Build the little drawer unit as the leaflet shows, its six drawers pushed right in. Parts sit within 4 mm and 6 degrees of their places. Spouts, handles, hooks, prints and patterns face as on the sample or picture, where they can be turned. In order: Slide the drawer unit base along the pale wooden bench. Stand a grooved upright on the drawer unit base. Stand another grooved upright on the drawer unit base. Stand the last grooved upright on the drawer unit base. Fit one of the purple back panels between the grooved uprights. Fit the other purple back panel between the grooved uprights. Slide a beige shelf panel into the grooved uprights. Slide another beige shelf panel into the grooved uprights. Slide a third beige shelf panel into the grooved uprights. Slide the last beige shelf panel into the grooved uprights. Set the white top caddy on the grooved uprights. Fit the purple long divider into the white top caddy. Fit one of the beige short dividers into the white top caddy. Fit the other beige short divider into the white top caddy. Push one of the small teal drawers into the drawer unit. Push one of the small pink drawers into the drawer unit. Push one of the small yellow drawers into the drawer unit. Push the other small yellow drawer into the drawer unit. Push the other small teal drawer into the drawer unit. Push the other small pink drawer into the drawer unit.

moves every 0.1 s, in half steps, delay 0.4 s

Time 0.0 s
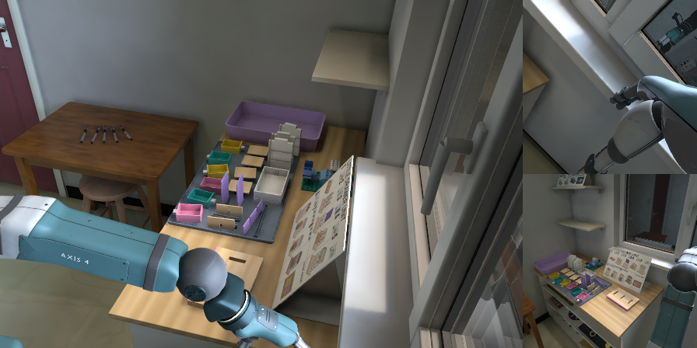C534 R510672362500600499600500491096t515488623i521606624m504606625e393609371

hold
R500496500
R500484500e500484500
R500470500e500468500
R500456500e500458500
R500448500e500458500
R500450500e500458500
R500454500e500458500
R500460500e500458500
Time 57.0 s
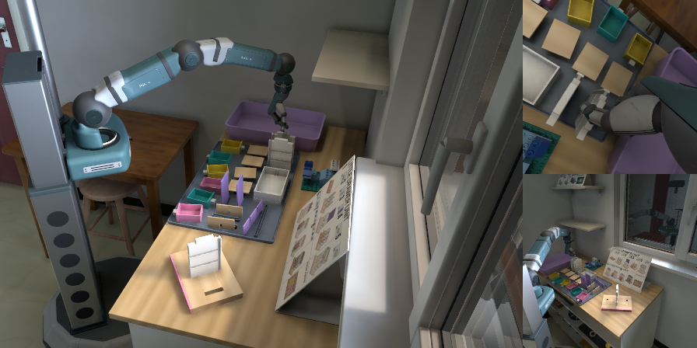C534 R531695619555580476427560533000t554549615i520547622m505540564e444621590

R500528500
R500522500
R500512500
R500504500
hold
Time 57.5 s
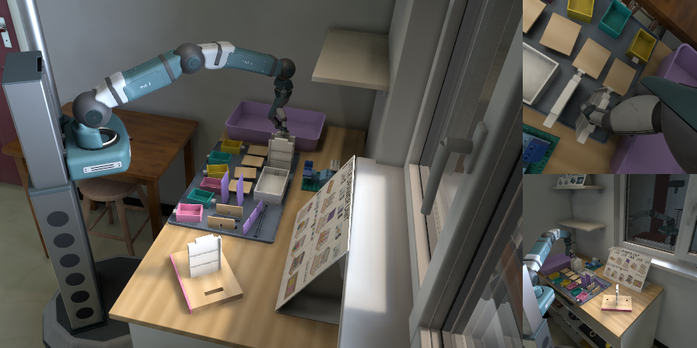C534 R531701619555580475427560533000t554549615i520547622m505540564e445623590

hold
Rt484502503
hold
Rt484502503
Rt484500502i501500499
Rt483498503
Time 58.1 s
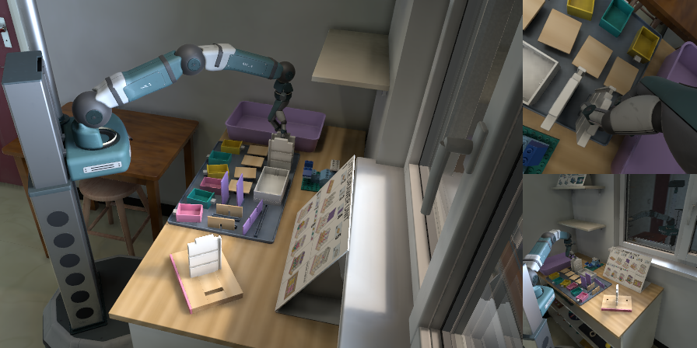C534 R531703619555580476427560533000t554549615i520547622m505540564e446624590

Rt483498502i501499498
Rt484500502i501499499
Rt484501501
hold
R499500498499498503500
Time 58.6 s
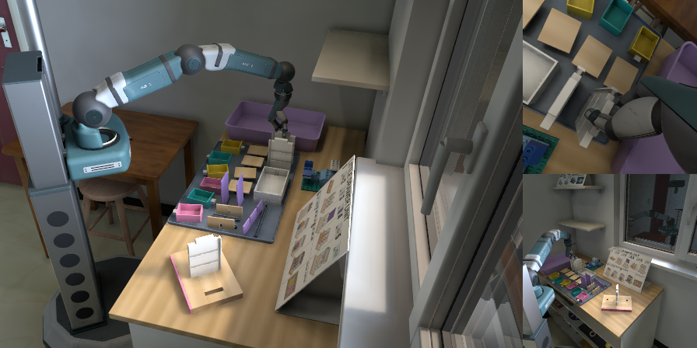C534 R531703619555580476427561533000t544548618i520548621m505540564e446624590

hold
hold
R500498500500500500500
hold
R500492504
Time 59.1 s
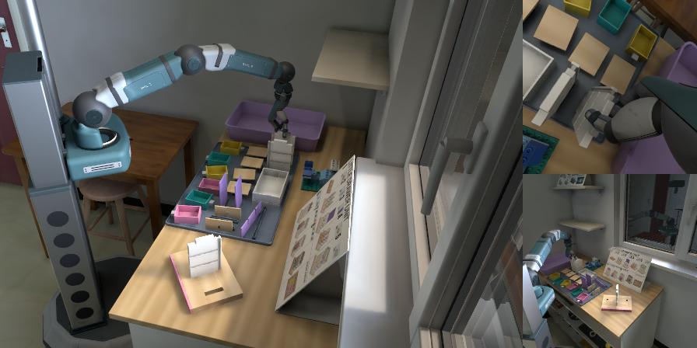C534 R531703619555580476427560532000t543547617i521548621m505540564e446625590

R504482514
R507460517
R505430513499496503500
R500400504500498500500
R494378496
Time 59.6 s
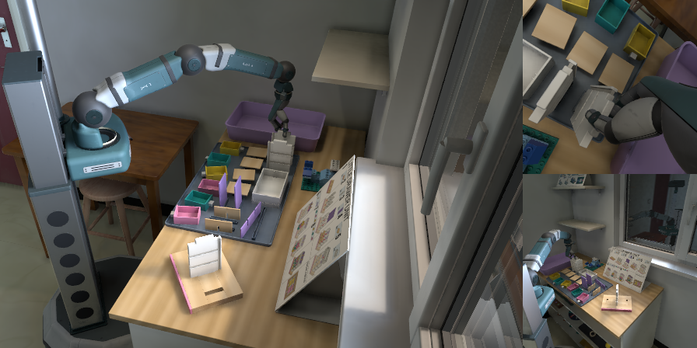C534 R531702620555580476427560533000t543547617i521549621m505540564e446625590

R491372493500502500500
R490384491
R486416486500506500500
R474452474500510500500
R456476457500514500500
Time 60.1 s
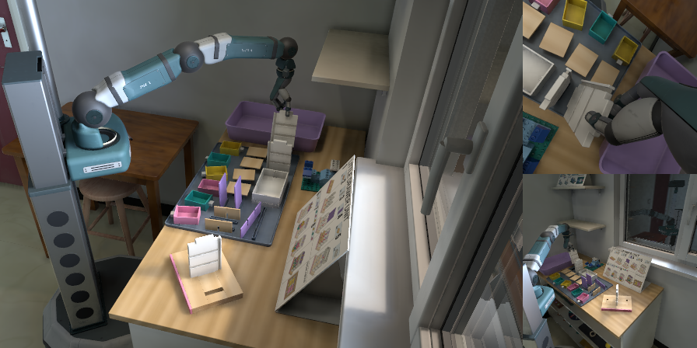C534 R532679622556580476427560532000t541546618i521551622m505540564e445623591

R440488438500520500500
R426492425500524500500
R416494411501530502500
R410496403499536503500
R411498396499540503500
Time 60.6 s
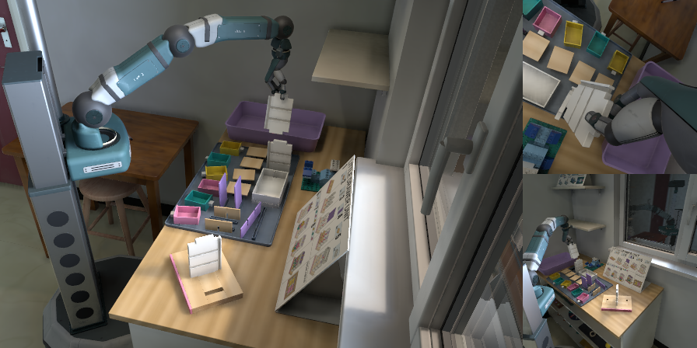C534 R524663614554580472430561538000t541545618i521551622m505540564e438609587

R416498392501542502500
R422498390500544500500
R427498387501548502500
R432498383501552502500
R438500381501554502500
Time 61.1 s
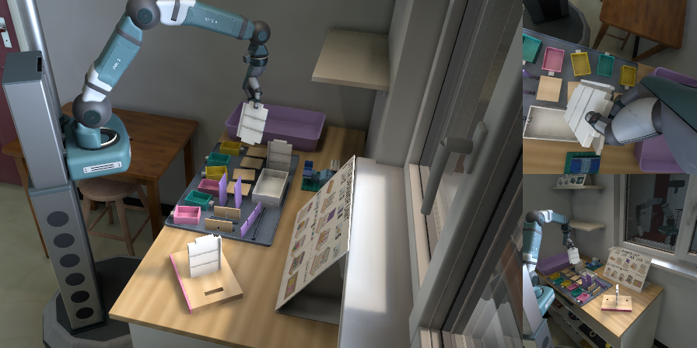C534 R502662589543579457446561558000t541545618i521551622m505540564e417584572

R445498378501558502500
R452498373501562502500
R459498370500564500500
R465498367500566500500
R470498365500566500500
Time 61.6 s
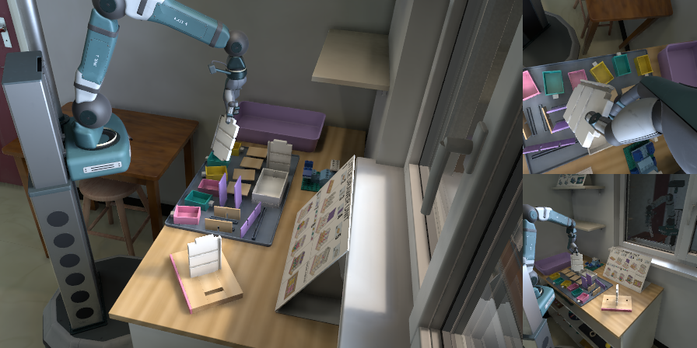C534 R483661557520579443477561576000t541545618i521551622m505540564e399575560

R478498362500566500500
R486498356500566500500
R492498356500564500500
R499498356500562500500
R504498353500560500500
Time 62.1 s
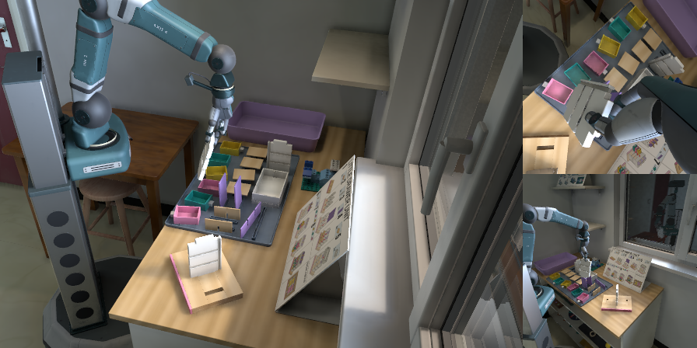C534 R471661523486580441525560576000t541545618i521551622m505540564e394573553

R509498354499556498500
R513500354499552498500
R520500355499548498500
R525502362499544498500
R523502382499536498500
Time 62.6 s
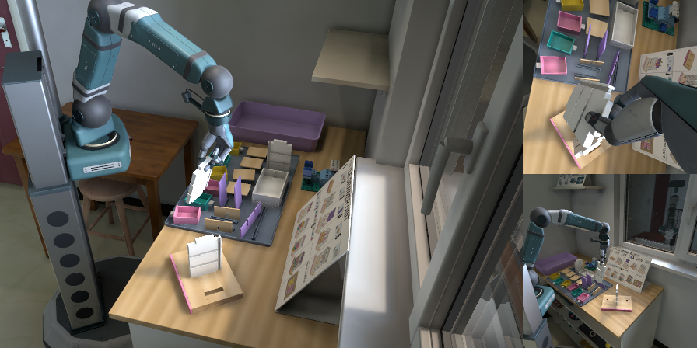C534 R469660486457580459563559551000t541545618i521551622m505540564e403578539

R518510408499526498500
R513528438499516498500
R511556459500512500500
R510590466500510500500
R511616463499508498500
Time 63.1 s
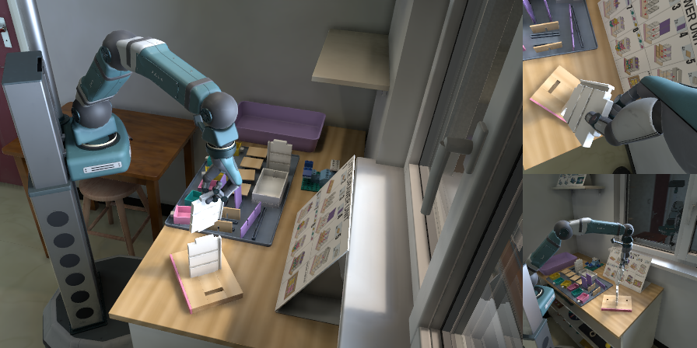C534 R473660453445581479578558522000t541545618i521551622m505540564e416594517

R510620466499508498500
R509606470500508500500
R507576480500506500500
R504546488
R500518496
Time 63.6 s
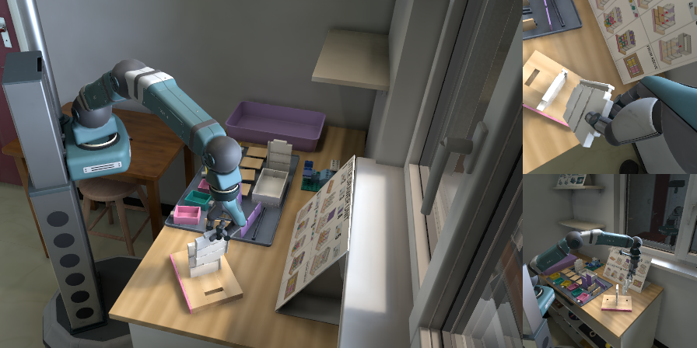C534 R476682441444581485580558514000t541545618i521551622m505540564e422608506

hold
hold
R501498502
hold
hold
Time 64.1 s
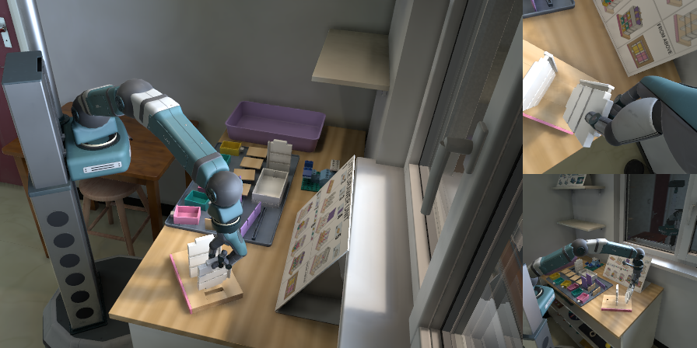C534 R477697437443581487581558511000t541545618i521551622m505540564e425618501

R501498502
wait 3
R489502500496506495500
R483506501492512492500
R481508501492514492500
R487510501495510493500
R496508495
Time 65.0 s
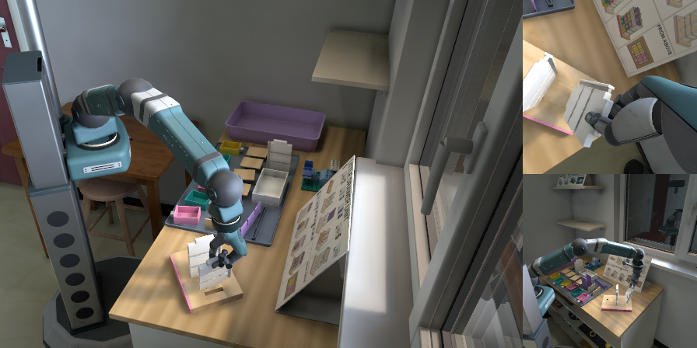C534 R478696438443581487581558511000t541545618i521551622m505540564e425618501

R501504493
R503506492
R503508497499500498500
R501504508493502494500
R498498522489502489500
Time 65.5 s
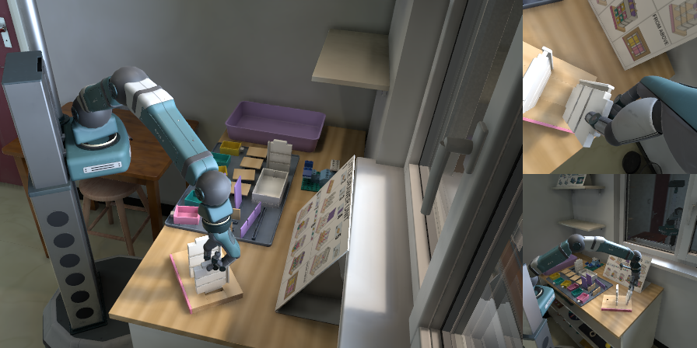C534 R474699437447584488584554501000t541545618i521551622m505540564e422612503

R497498534486502486500
R497498536485500485500
R498500531486500486500
R497500525488502488500
R500502515
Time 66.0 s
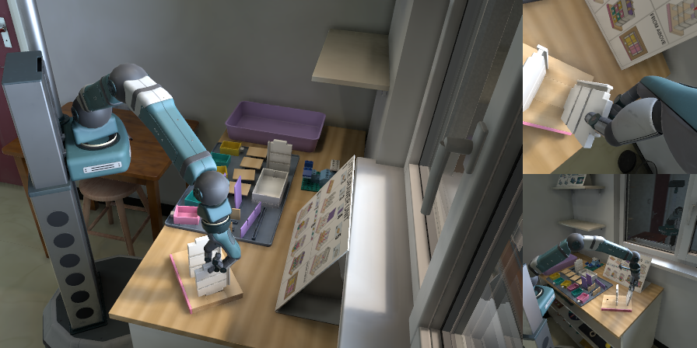C534 R475700438450585485587550498000t541544619i521551622m505540564e421608505

hold
R501502502500500500500
R500502500
hold
Rt487505500
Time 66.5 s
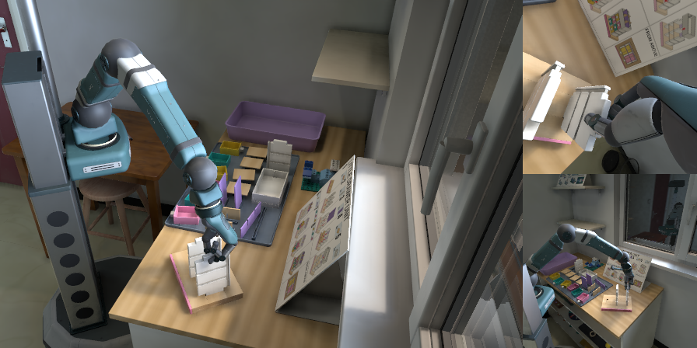C534 R474699445460588475592539492000t541543619i521550622m505540564e416597512

R502510499t486504500
R502518499t485503500
R501526502t485503500
R500530500
R500530500t487508498
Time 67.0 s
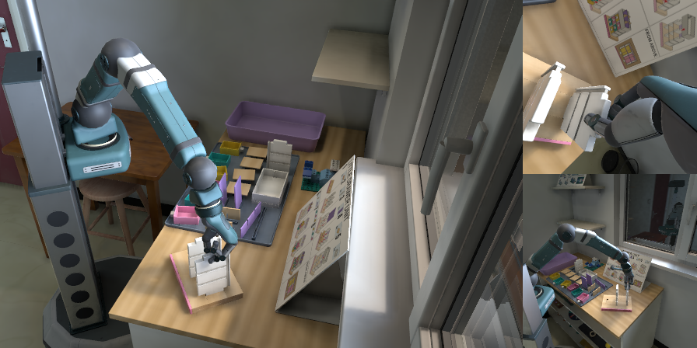C534 R474699445460588475592539492000t541543619i521550622m505540564e416597513

R500526500
R500520500
R498516501
hold
hold
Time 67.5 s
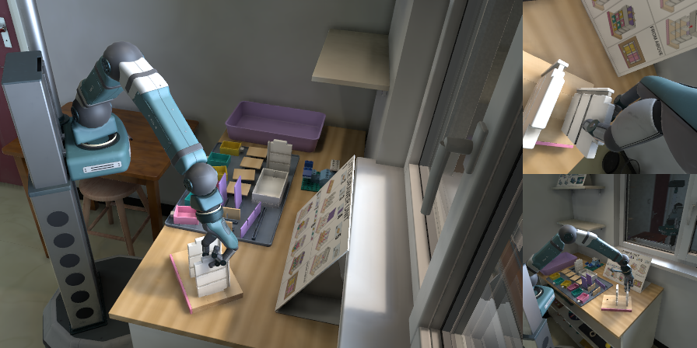C534 R475704445461588475592539491000t537536621i521549621m505540564e417599511

R501506497
R503500492500500500500
R501498493
hold
R500500500
hold
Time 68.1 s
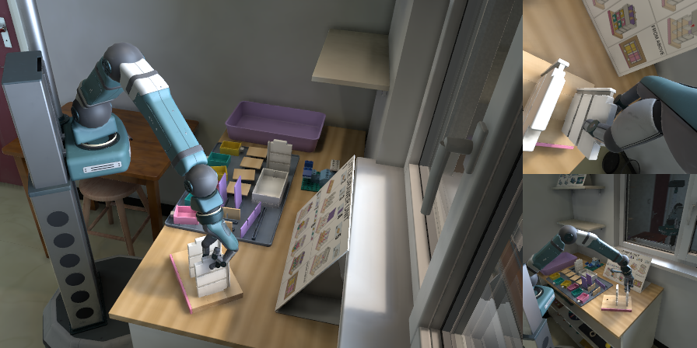C534 R475705445461588475592539491000t537536621i521550622m505540564e418600511

Rt504497499i499494498
Rt509494498i499493499
Rt509493498
Rt508494498i499493498
Rt508501498i500497499
Rt507504498i500500499
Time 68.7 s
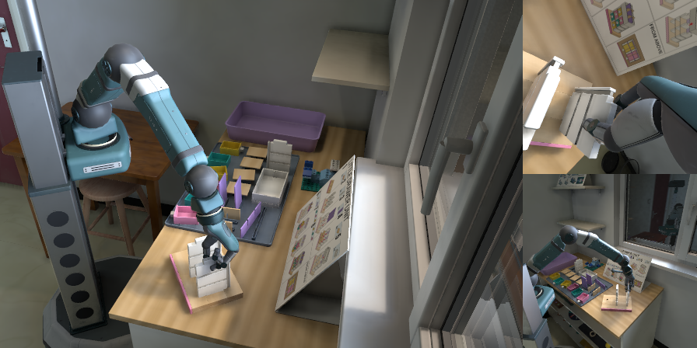C534 R475704444461588475592538491000t538536620i521551622m505540564e418600511

Rt507505498i501504501
Rt506503498i501506501
Rt505501498i500503500
Rt504497500i500501500
Rt504496500i500499500
